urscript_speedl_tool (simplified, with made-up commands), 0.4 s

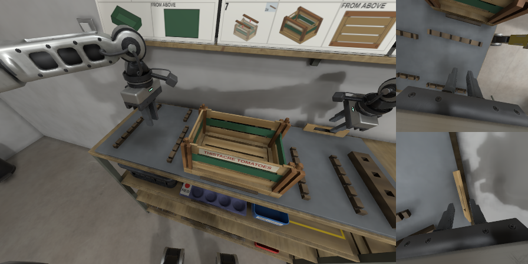R 538 344 391, 12 91 39, 27 -41 87, 36. L -150 273 338, 0 100 0, -29 0 -96, 22. Base. Camera 426, 0 70 71, 100 0 0

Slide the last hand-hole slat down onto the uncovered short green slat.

right: speedl(in_tool([-0.012, 0.010, 0.015, 0.00, 0.00, 0.02]), a=5)
right: rq_move(172)
left: speedl(in_tool([0.000, 0.000, 0.000, 0.00, 0.00, 0.00]), a=5)
left: rq_move(204)
set_base([0.000, 0.000, 0.000])
